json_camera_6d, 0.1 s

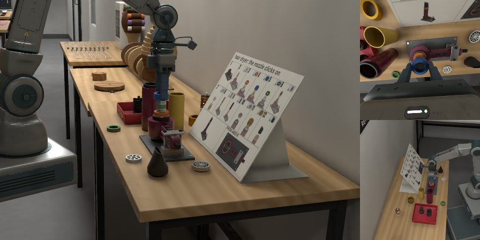R -54 -81 1437, -4 96 27, 29 27 -92, 44. Base. Camera 471, 3 -96 -27
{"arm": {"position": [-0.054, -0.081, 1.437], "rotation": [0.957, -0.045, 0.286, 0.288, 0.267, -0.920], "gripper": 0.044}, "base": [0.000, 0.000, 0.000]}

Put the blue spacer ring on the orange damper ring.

{"arm": {"position": [-0.055, -0.064, 1.442], "rotation": [0.957, -0.045, 0.287, 0.288, 0.268, -0.919], "gripper": 0.038}, "base": [0.000, 0.000, 0.000]}
